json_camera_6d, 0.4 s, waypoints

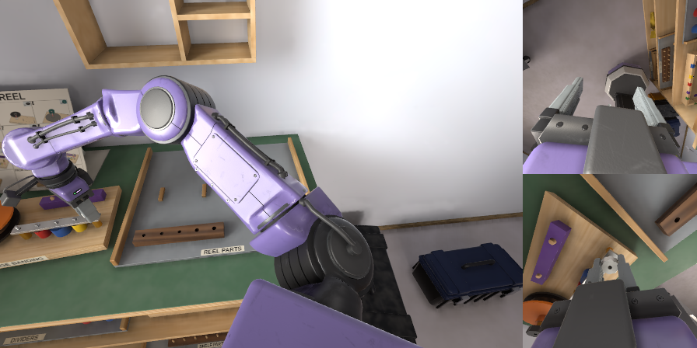R -439 98 630, 0 72 69, 86 36 -37, 29. L -456 449 175, 0 72 70, 39 -64 66, 94. Base. Head -67 44. Camera 1393, 0 -72 -70
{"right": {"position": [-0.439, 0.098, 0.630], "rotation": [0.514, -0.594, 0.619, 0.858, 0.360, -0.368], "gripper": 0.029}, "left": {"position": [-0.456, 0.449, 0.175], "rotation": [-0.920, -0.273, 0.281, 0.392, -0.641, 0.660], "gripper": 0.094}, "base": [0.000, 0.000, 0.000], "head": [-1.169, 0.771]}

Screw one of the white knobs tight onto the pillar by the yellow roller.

{"right": {"position": [-0.438, 0.098, 0.630], "rotation": [0.559, -0.577, 0.595, 0.829, 0.385, -0.405], "gripper": 0.024}, "left": {"position": [-0.456, 0.449, 0.175], "rotation": [-0.920, -0.274, 0.280, 0.392, -0.640, 0.661], "gripper": 0.094}, "base": [0.000, 0.000, 0.000], "head": [-1.166, 0.771]}
